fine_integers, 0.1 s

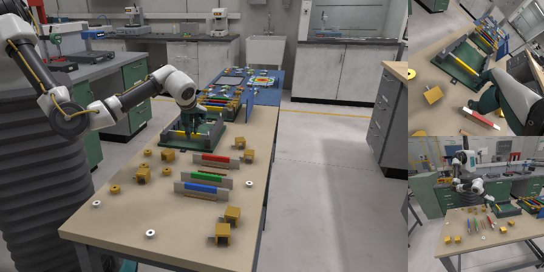R 481 -333 958, 2 -1 -100, 69 72 1, 31, tips 15 24 125, 24 70 126, 7 70 126, -10 40 66, -21 39 59. Base. Camera 90 -1167 1381, 42 80 -43, 88 -47 -1
48071,-33275,95823,11694,28950,16,3060,1518,2417,12462,2363,6992,12575,653,6963,12568,-980,3983,6584,-2102,3860,5927,0,0,0

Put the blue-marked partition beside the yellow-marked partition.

45875,-39525,94951,11727,29031,-23,3062,1527,2409,12386,2391,6973,12585,646,7015,12509,-983,3988,6602,-2116,3875,5884,4,21,2
